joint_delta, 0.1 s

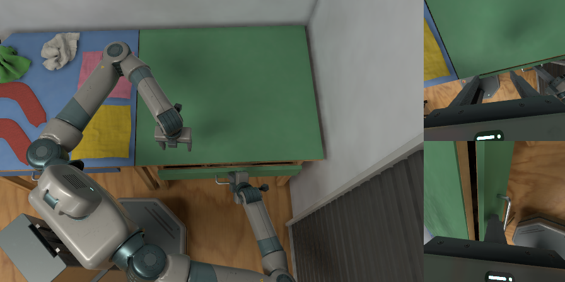R joints 64 56 -92 113 73 -40 100, 545 -168 763, 20 54 -81, -62 -57 -54, 0. L joints 87 22 -81 126 92 -98 145, 433 37 974, 0 0 -100, 66 -75 0, 90. Torso joints 685. Base. Camera 191 -387 2357, 24 23 -94, 71 -71 1

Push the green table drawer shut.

R500487504490497502503500 L500500500500500500499500 B500500500
